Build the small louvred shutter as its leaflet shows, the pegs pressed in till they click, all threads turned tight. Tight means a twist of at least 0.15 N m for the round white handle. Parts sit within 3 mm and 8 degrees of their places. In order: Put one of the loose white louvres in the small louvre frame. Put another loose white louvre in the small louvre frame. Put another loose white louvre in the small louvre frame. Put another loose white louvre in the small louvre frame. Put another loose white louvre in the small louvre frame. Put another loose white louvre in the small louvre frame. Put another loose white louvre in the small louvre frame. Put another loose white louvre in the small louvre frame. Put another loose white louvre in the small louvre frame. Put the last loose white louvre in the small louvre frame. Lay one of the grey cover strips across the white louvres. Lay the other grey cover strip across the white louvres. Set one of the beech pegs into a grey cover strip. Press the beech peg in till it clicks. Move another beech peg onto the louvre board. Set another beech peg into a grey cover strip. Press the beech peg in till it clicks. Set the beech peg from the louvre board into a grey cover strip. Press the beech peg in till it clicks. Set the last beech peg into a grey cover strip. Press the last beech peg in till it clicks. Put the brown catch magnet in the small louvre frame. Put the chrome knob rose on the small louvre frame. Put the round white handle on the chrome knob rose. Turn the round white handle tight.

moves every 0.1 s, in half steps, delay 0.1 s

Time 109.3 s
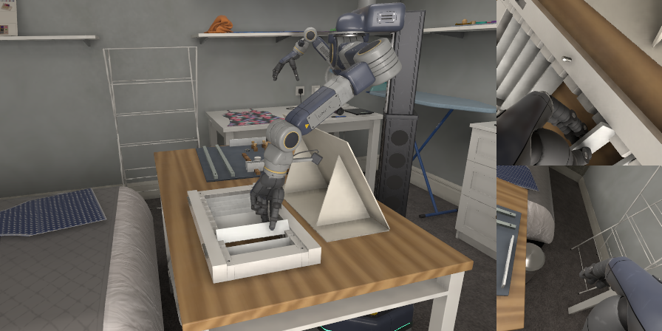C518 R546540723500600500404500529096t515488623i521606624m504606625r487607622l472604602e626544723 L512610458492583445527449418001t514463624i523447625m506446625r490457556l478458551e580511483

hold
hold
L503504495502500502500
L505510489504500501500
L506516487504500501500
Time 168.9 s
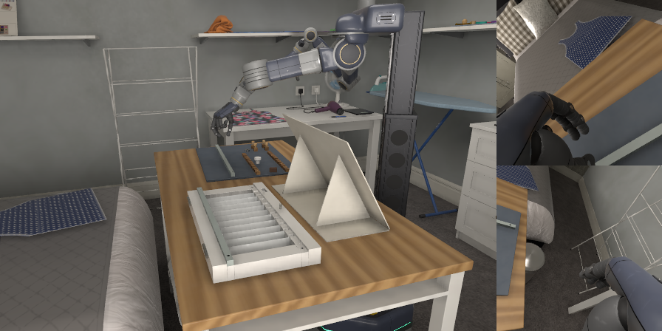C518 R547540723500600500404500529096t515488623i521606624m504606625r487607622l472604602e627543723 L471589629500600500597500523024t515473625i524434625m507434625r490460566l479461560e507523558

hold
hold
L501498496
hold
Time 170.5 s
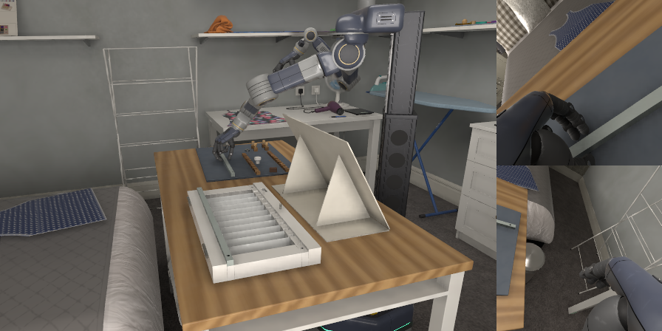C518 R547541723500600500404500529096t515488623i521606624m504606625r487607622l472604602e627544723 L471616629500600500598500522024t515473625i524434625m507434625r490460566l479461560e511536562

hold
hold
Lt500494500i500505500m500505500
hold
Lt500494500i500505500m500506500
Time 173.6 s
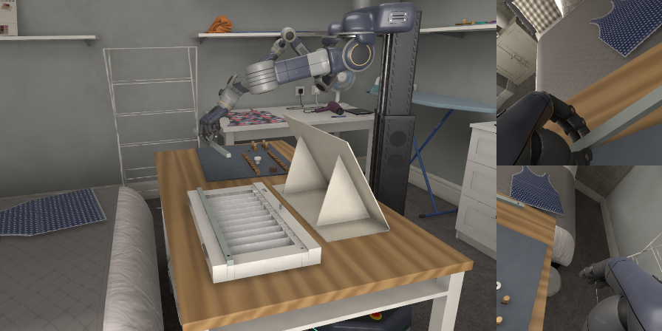C518 R514541695500600500400500507096t515488623i521606624m504606625r487607622l472604602e593543713 L460587587500600500591500542010t515465624i523440625m507440625r490458556l478458551e511522525

B509518551
B507514538
B504509522
hold
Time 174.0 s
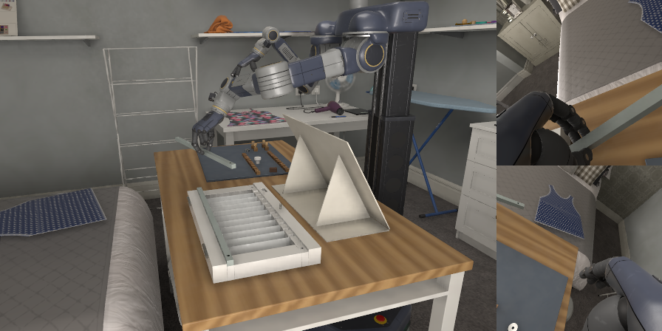C518 R495540671500600500400500492096t515488623i521606624m504606625r487607622l472604602e570544701 L459587556500600501583500556010t515465624i523440625m507440625r490458556l478458551e519522502

hold
hold
hold
hold
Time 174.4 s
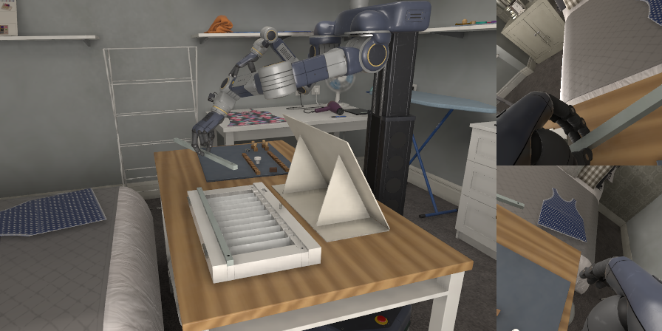C518 R494540670500600500400500491096t515488623i521606624m504606625r487607622l472604602e568543700 L459586554500600500582500557010t515465624i523440625m507440625r490458556l478458551e519522501

hold
hold
hold
hold
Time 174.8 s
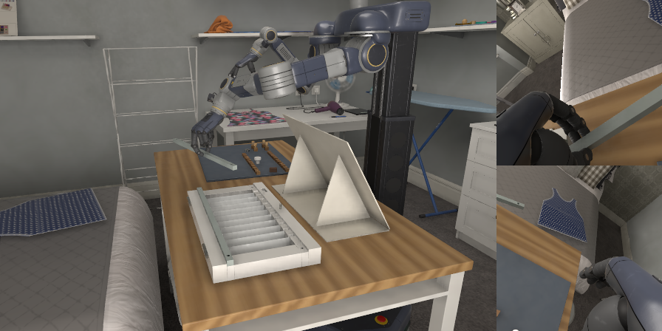C518 R494540669500600500400500491096t515488623i521606624m504606625r487607622l472604602e568543700 L459587554500600500582500557010t515465624i523440625m507440625r490458556l478458551e519522501

hold
L497498478500514500500
L492496459500530500500
L490494443500542502500
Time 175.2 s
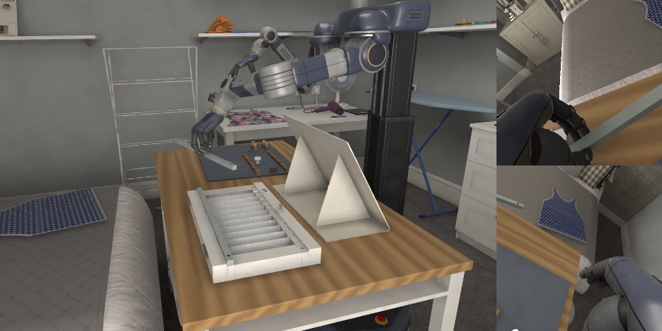C518 R494541670500600500400500491096t515488623i521606624m504606625r487607622l472604602e568544700 L458587552500600500585500553010t515465624i523440625m507440625r490458556l478458551e520522499

L489492437500548502500e544484427
L489492435502550500500e549484430
L487494437502550500500e546486441
L487494437500550500500
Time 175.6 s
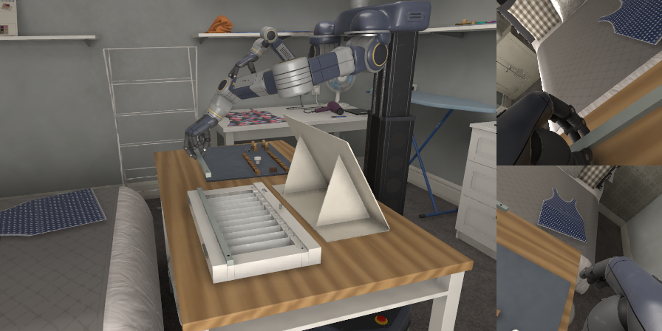C518 R494540669500600500400500491096t515488623i521606624m504606625r487607622l472604602e568543700 L455585539500600500598500521010t515465624i523440625m507440625r490458556l478458551e530519483

L487494437500550500500
L489494437502550500500
L489492435500548500500
L489492437500548502500
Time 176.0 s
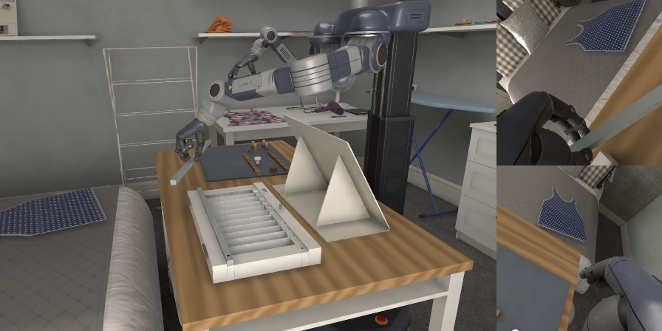C518 R494540670500600500400500491096t515488623i521606624m504606625r487607622l472604602e568544700 L452585526501600501599499483010t515465624i523440625m507440625r490458556l478458551e539517473

L492494443500550502500
L498498446500552500500
L503498449500552500500e499528508
L507498452500550502500e490520512
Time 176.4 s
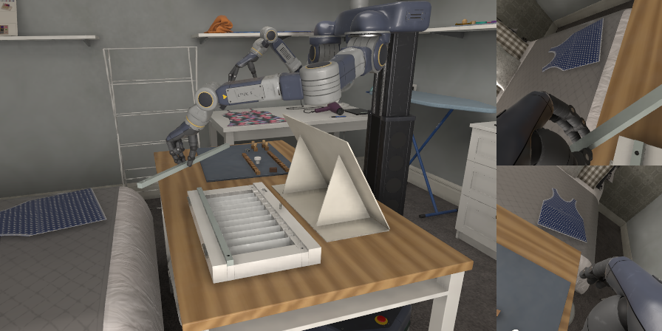C518 R494540669500600500400500491096t515488623i521606624m504606625r487607622l472604602e568544700 L450583512501600500586499448010t515465624i523440625m507440625r490458556l478458551e543523471

L510500456500550502500e482514517
L517502461500552500500
L521502465498552500500
L526502468500550500500
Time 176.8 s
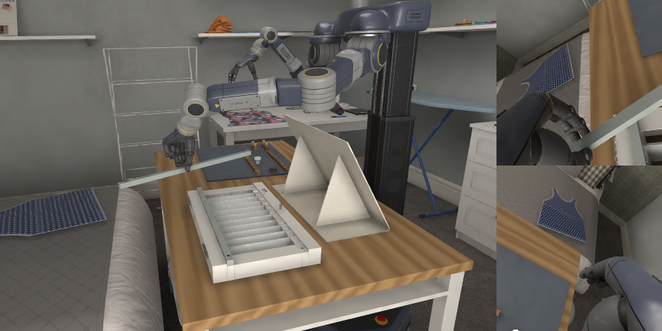C518 R494540669500600500400500491096t515488623i521606624m504606625r487607622l472604602e568543700 L451584502500600501560500420010t515465624i523440625m507440625r490458556l478458551e541526474

L530504471500550500500
L537506474498550500500
L542506480498550500500
L546508485500550500500
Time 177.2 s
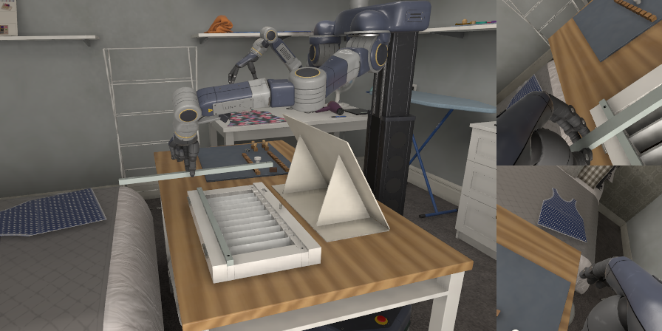C518 R494540669500600500400500491096t515488623i521606624m504606625r487607622l472604602e568543700 L458585496500600500525500403010t515465624i523440625m507440625r490458556l478458551e536526478

L553510488500550500500e491494505
L559512491500550500500
L564510497500548500500
L571514500498548498500
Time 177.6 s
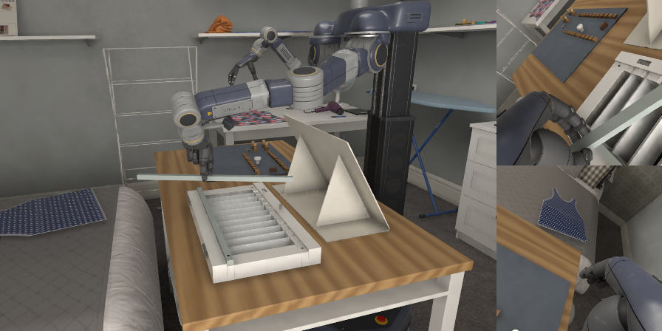C518 R494540669500600500400500491096t515488623i521606624m504606625r487607622l472604602e568544700 L468587493500600501487501401010t515465624i523440625m507440625r490458556l478458551e535526478

L575516503498550498500
L576516505500550500500e527504478
L576516505502548500500
L576514507500548498500
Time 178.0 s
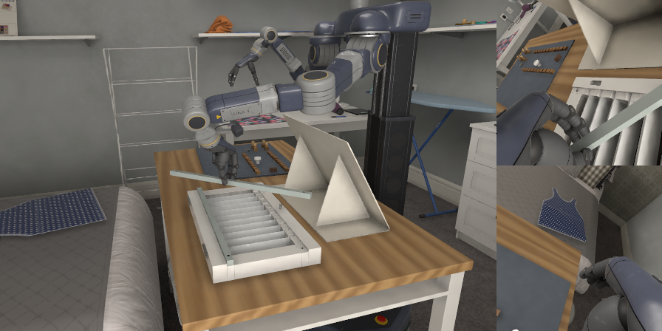C518 R494540669500600500400500491096t515488623i521606624m504606625r487607622l472604602e568544700 L484591493500600500451500413010t515465624i523440625m507440625r490458556l478458551e542528473

L576516507500550498500
L573518504500550500500e528504484
L568522498500548500500e526498484
L561526489500548498500
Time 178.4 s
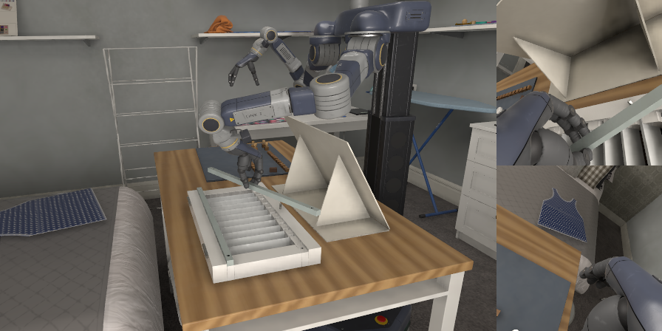C518 R494540669500600500400500491096t515488623i521606624m504606625r487607622l472604602e568544700 L502596494499600500419499441010t515465624i523440625m507440625r490458556l478458551e552529467

L552532480500546498500
L537530478500536500500
L522524483500526500500
L511512490500514498500
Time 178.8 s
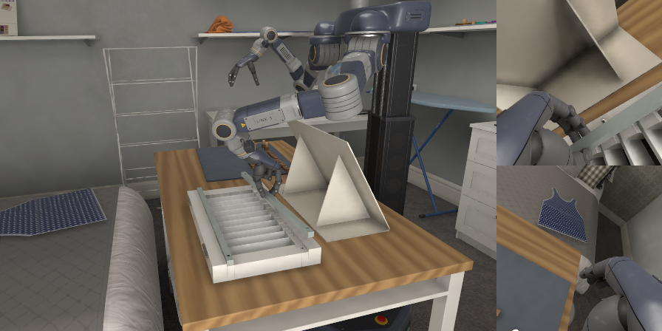C518 R494540669500600500400500491096t515488623i521606624m504606625r487607622l472604602e568544700 L512602491499600500406499467010t515465624i523440625m507440625r490458556l478458551e554530466

hold
L502498500
hold
L502500500
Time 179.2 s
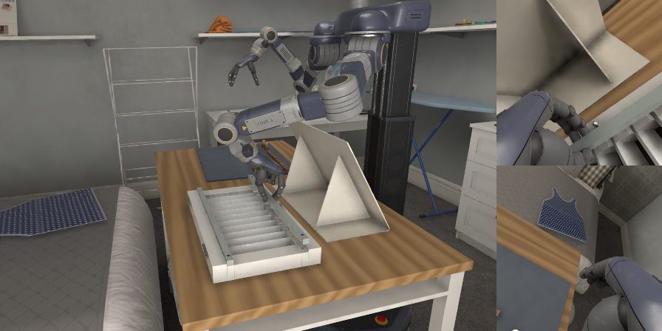C518 R494540669500600500400500491096t515488623i521606624m504606625r487607622l472604602e568543700 L513603489500600500404500473010t515465624i523440625m507440625r490458556l478458551e554530466

L500508500
L498514502500500498500
L500514502
L502512502
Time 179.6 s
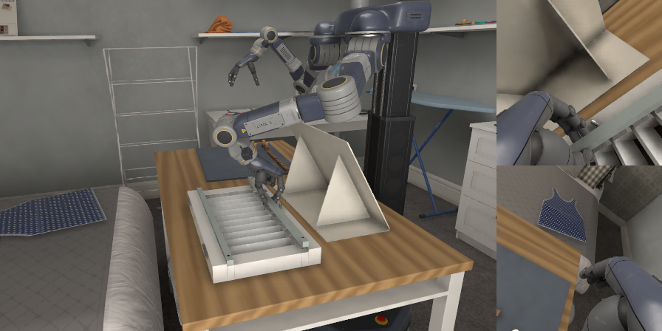C518 R494540669500600500400500491096t515488623i521606624m504606625r487607622l472604602e568544700 L512605490501600500404501473010t515465624i523440625m507440625r490458556l478458551e553531467

L502510502
L504506499
L504502499
L502500500
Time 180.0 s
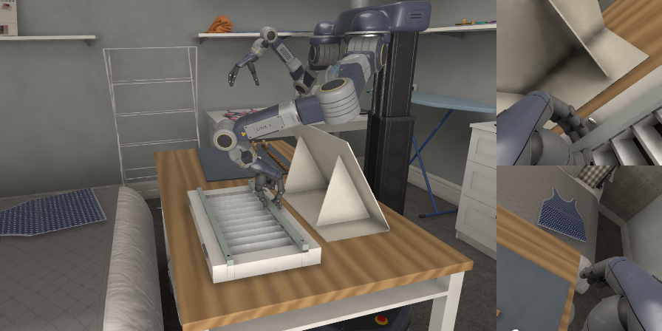C518 R494540669500600500400500491096t515488623i521606624m504606625r487607622l472604602e568544700 L513608490501600500404501473010t515465624i523440625m507440625r490458556l478458551e553533468

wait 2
Lt501486496i499507498m499508497r500499500
Lt500495499i500502499m500503499
Lt500501500i500499500m500499500r500501500
Lt500502500i500498500m500498500r500501500
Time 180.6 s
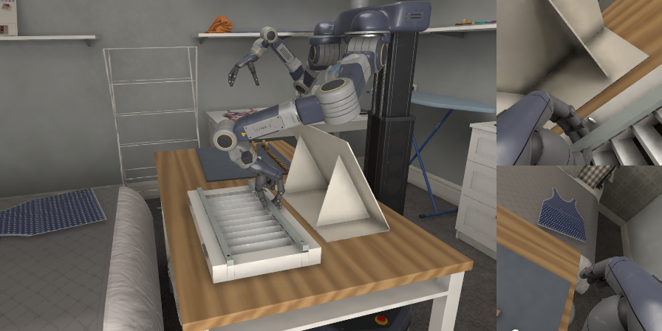C518 R494540669500600500400500491096t515488623i521606624m504606625r487607622l472604602e568544700 L513608490501600500404501473011t515466625i524440625m507440625r490457556l478458551e553533468

Lt500503500i500497500m500497500
Lt500503500i500496500m500496500
Li500497500
L502500500t500502500r500501502l500501503
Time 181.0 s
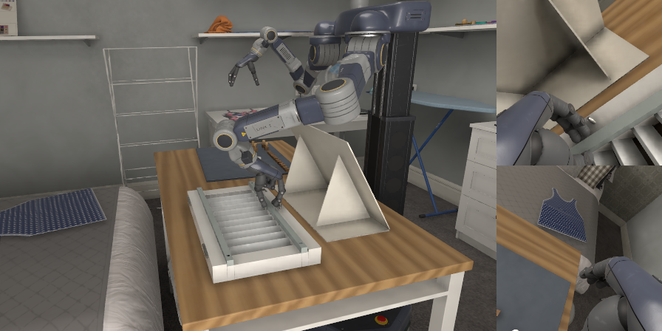C518 R494540669500600500400500491096t515488623i521606624m504606625r487607622l472604602e568544700 L513608490501600500404501473018t515470625i524437625m507437625r490458556l478458551e553533468

Lr500501506
hold
Ll501502503
Lr500500502l501502503
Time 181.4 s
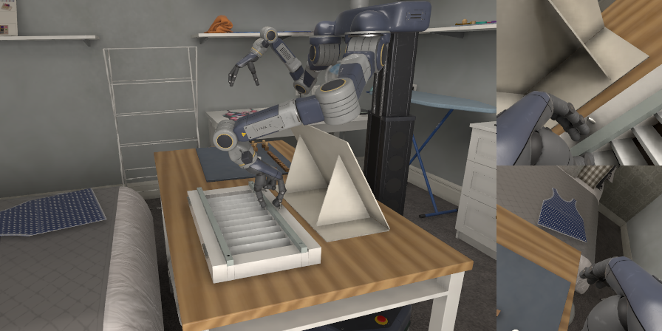C518 R494540669500600500400500491096t515488623i521606624m504606625r487607622l472604602e568544700 L513608490501600499404501473021t514471625i524435625m507435626r490460561l478459554e553533468

Lr500500502l501501503
Lr500500502
Lr500500502l500500502
Lr500500502
L502500500503500490500
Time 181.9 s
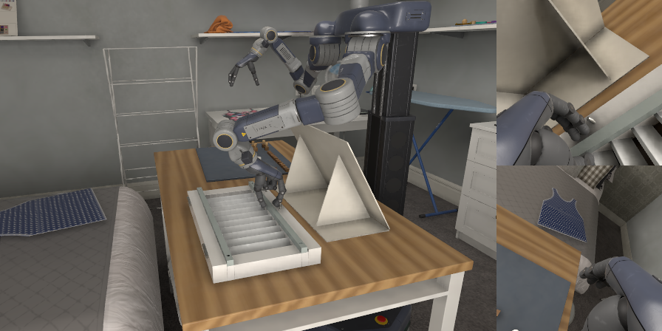C518 R494540669500600500400500491096t515488623i521606624m504606625r487607622l472604602e568544700 L513608490501600500404501473021t514471625i524435625m507435626r490460565l479461558e553533468

L502500502505500481500
L505502503504500485500e476494514
L508502501
L508500499
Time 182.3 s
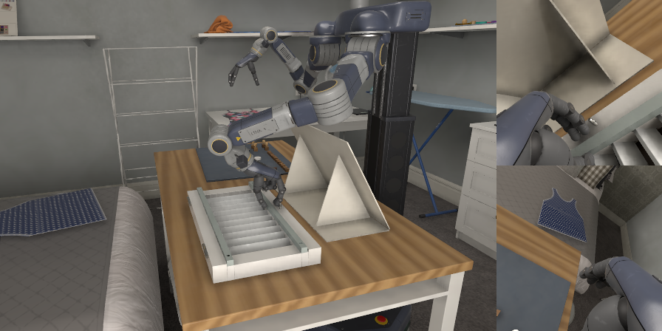C518 R494540669500600500400500491096t515488623i521606624m504606625r487607622l472604602e568544700 L513608490511599502404511473021t514472625i524435625m507435626r490460566l478461559e549533470

Lt501500500
hold
hold
L500498500t501499499i500499500m500499500
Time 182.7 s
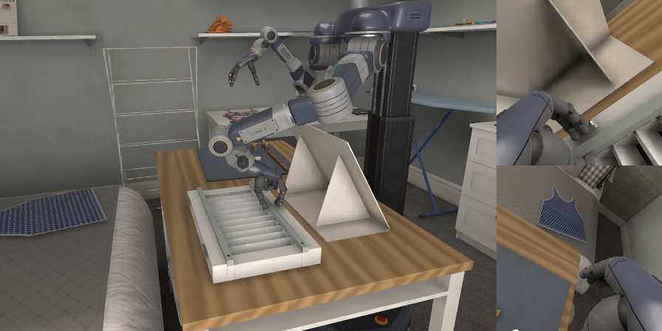C518 R494540669500600500400500491096t515488623i521606624m504606625r487607622l472604602e568544700 L514608490511599502404511473022t515473625i524435625m507435626r490460566l478461559e549532470

L498490500
L500464500499500508500e506470485
L503438508496498515500e516444471
L503428546496488513500e513450478
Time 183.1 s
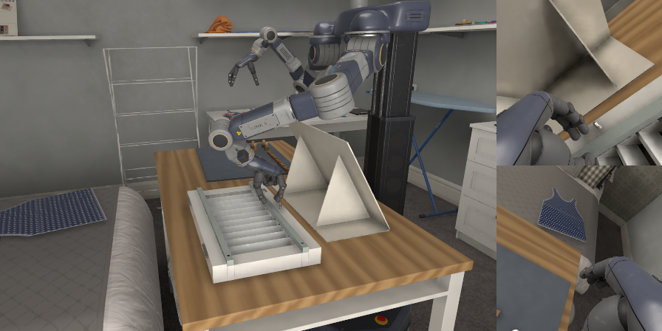C518 R494540669500600500400500491096t515488623i521606624m504606625r487607622l472604602e568543700 L513603490507600501404507473022t515472624i524434625m507434626r490460566l478461559e550530468

L500430587497478510500t500501501e501472492
L496440612499472506500e488490504
L494450624500470502500e476500514
L494454626500468500500e467504521
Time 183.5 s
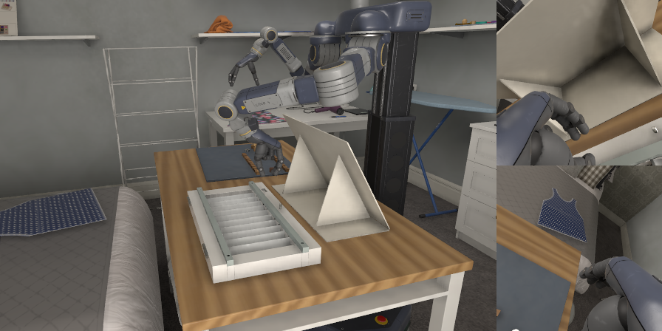C518 R494540669500600500400500491096t515488623i521606624m504606625r487607622l472604602e568544700 L513589510500600499410500457023t515473625i524434625m507434626r490460566l478461559e551522466

L494456626502466500500e465504523
L496458628502466500500e460504528
L496460630502468500500e456512535
L495466630502466500500
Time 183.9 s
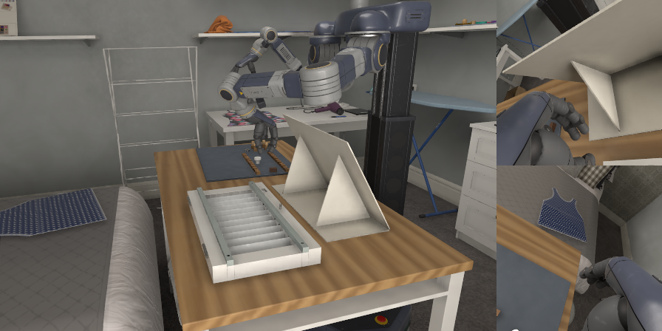C518 R494540669500600500400500491096t515488623i521606624m504606625r487607622l472604602e568544700 L512579538501600499423500436023t515473625i524434625m507434626r490460566l478461559e543522471

L493472632502466500500
L493480632502466502500e447500554
L495486634500466502500e446496560
L495496634500464502500e447500568
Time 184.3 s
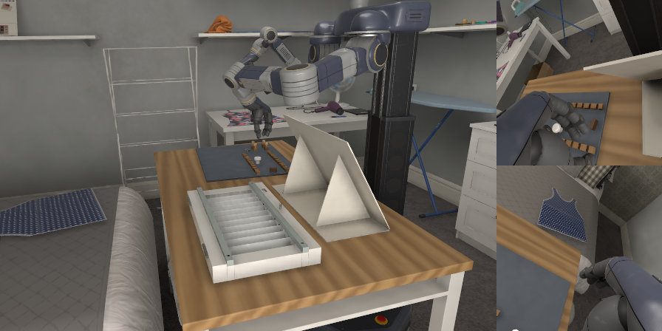C518 R494540670500600500400500491096t515488623i521606624m504606625r487607622l472604602e568543700 L510573571501600499444500417023t515473625i524434625m507434626r490460566l478461559e529523485

L493504634502464502500e450500574
L493512632502466502500e451496584
L493520632502466502500e456496589
L495528630502466502500e463500596
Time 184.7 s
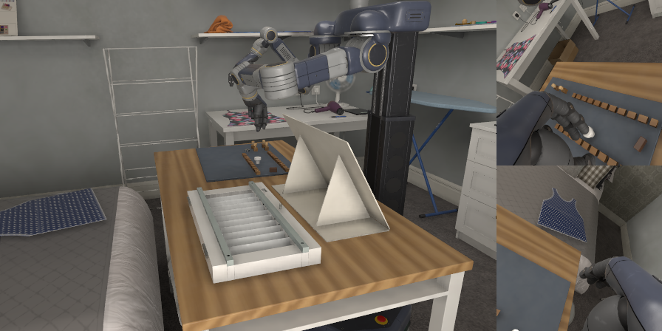C518 R494540670500600500400500491096t515488623i521606624m504606625r487607622l472604602e568543700 L509575597501600499465500406023t515473625i524434625m507434626r490460566l478461559e520522498

L495534630502466502500e470502603
L494542628501466504500e478504612
L494546626501466504500e488508615
L494548624502466502500e499510619
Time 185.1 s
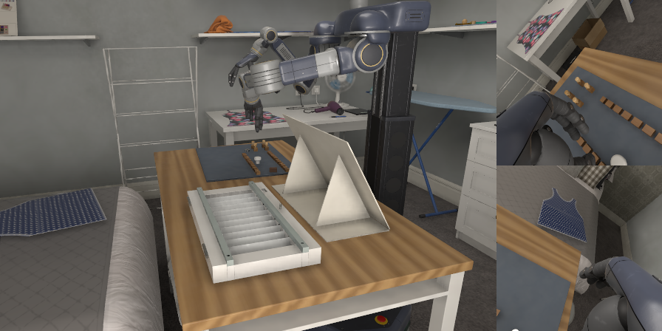C518 R494541670500600500400500491096t515488623i521606624m504606625r487607622l472604602e568543700 L508583626501600499490499401023t515473625i524434625m507434626r490460566l478461559e514522521

L494548624502468502500e511510622
L494550624501468504500e525512632
L493550620501468504500e539514634
L494542602501472504500
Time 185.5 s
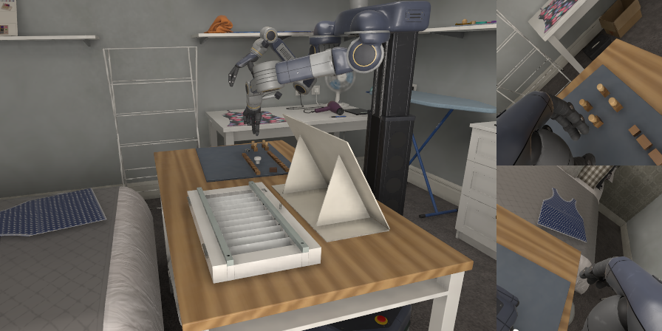C518 R494541670500600500400500491096t515488623i521606624m504606625r487607622l472604602e568543700 L506594654502600499514499401023t515473625i524434625m507434626r490460566l478461559e516524549

L497530577501478504500
L498518541501488504500
hold
hold
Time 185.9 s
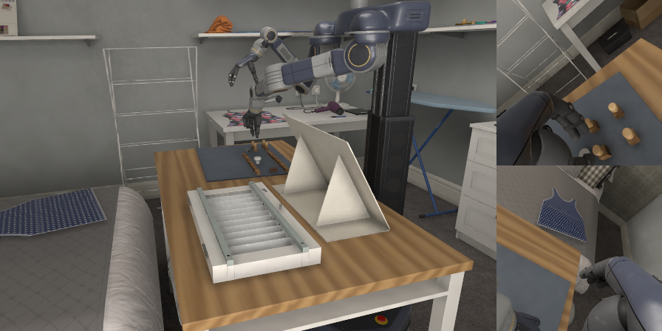C518 R494541670500600500400500491096t515488623i521606624m504606625r487607622l472604602e568543700 L506599668501600499527499404023t515473625i524434625m507434626r490460566l478461559e525527568

hold
hold
hold
L502518500
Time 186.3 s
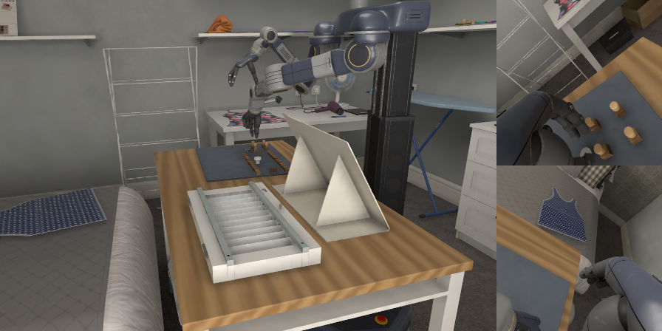C518 R494541670500600500400500491096t515488623i521606624m504606625r487607622l472604602e568543700 L505599668500600499527499404023t515473625i524434625m507434626r490460566l478461559e525527569

L502534500
L502540498
L502538498
L504530497502498500500
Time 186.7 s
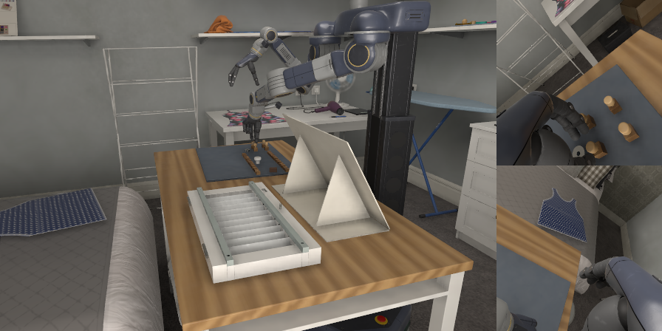C518 R494541670500600500400500491096t515488623i521606624m504606625r487607622l472604602e568543700 L505608668500600499527499404023t515473625i524434625m507434626r490460566l478461559e529532571

L504520497
hold
L502502498
hold
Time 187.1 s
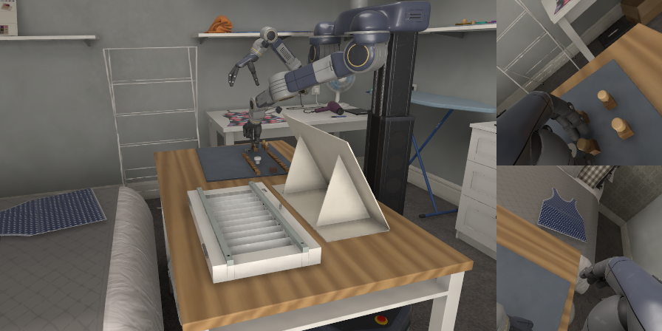C518 R494540670500600500400500491096t515488623i521606624m504606625r487607622l472604602e568543700 L506611668500600500528500404023t515473625i524434625m507434626r490460566l478461559e530534571

hold
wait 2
L503496495
hold
hold
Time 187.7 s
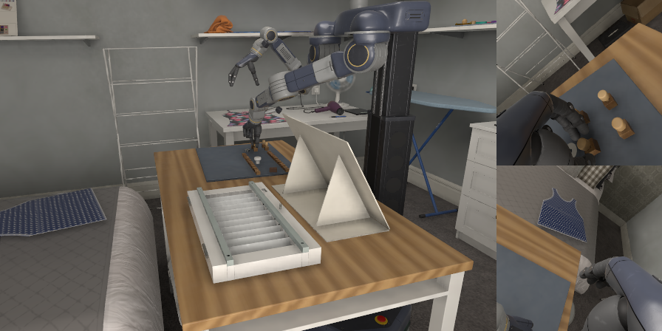C518 R494541670500600500400500491096t515488623i521606624m504606625r487607622l472604602e568543700 L505611668500600500528500404023t515473625i524434625m507434626r490460566l478461559e530534571

hold
Lt500494500i500504500m500505500
Li500505500m500506500
Lt500494500i500505500m500506500
Lt500494500i500505500m500506500
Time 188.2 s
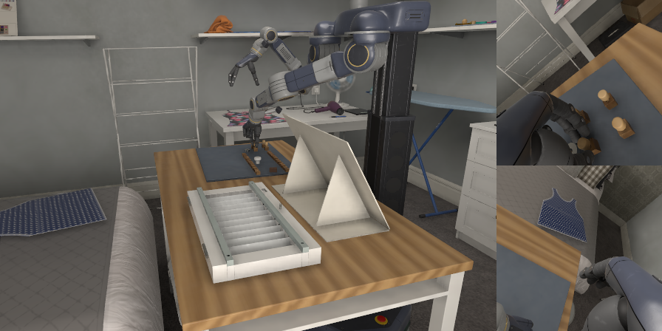C518 R494541670500600500400500491096t515488623i521606624m504606625r487607622l472604602e568543700 L505611668500600500528500404014t515468625i524438625m507439626r490460566l478461559e530534571

Lt499494500i500505500m500506500
Lt499499499i500505500m500504499
Lt500494498i500501499
L504498497t501489496i499502498m499504497r500500498l501499499
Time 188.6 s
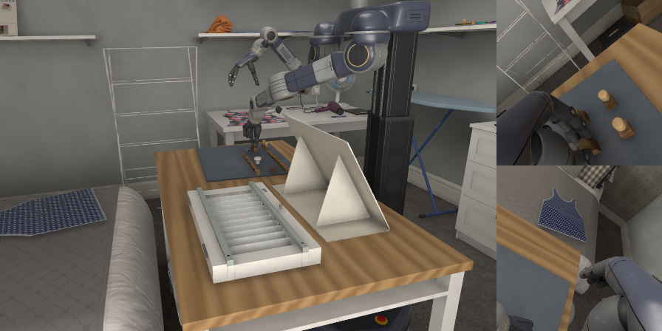C518 R494541670500600500400500491096t515488623i521606624m504606625r487607622l472604602e568543700 L505611668500600500528500404008t515466625i524442626m507443626r490460566l478461559e530534571

Lt502484495i499504498m499506497r500500497l501500497
Li499506498r500500497l501500497
L502492498t501487496r500500497
L502468498i498507498r500500497l501500498
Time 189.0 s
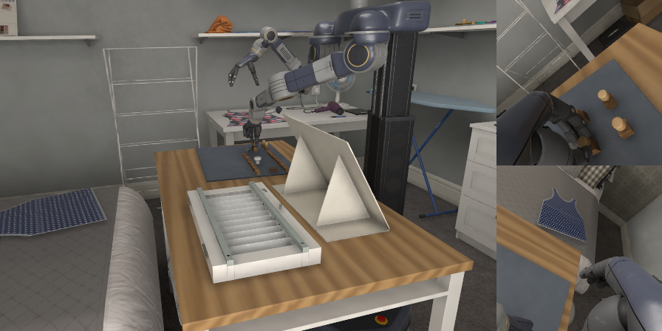C518 R494541670500600500400500491096t515488623i521606624m504606625r487607622l472604602e568543700 L506611668500600500528500404006t516463624i524441625m506443625r490460563l479461556e530534571

L501442492r500500497l500500498e475464483
L491432463500496500500e457450454
L479440426500490500500r500499497l500499498e445452425
L471462397500486500500e448462402
